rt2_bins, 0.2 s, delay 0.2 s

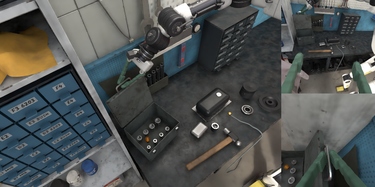R 605 -793 330, 73 -12 -67, 17 -92 35, 8. L 467 86 489, -25 -85 -47, -96 29 -2, 124. Camera 756 -269 950, -24 -55 -80, -84 54 -12

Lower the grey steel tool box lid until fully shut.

0 125 146 131 125 127 128 237 128 128 128 128 128 128 0
